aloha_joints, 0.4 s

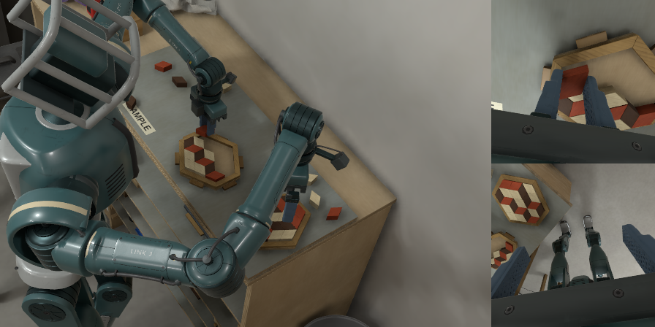R joints 104 19 -75 80 -80 111 -115, 476 -69 396, 0 0 -100, 0 -100 0, 110. L joints 20 88 -47 124 -109 69 -105, 300 381 74, 0 1 -100, 59 -81 -1, 26. Torso joints 502. Base. Camera 319 -927 1527, 5 63 -77, 100 3 8
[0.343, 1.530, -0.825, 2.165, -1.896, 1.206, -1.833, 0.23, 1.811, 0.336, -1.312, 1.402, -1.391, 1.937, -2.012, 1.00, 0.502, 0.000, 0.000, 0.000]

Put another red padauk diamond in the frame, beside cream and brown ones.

[0.325, 1.510, -0.841, 2.149, -1.928, 1.187, -1.819, 0.19, 1.811, 0.336, -1.312, 1.402, -1.391, 1.937, -2.012, 1.00, 0.502, 0.000, 0.000, 0.000]
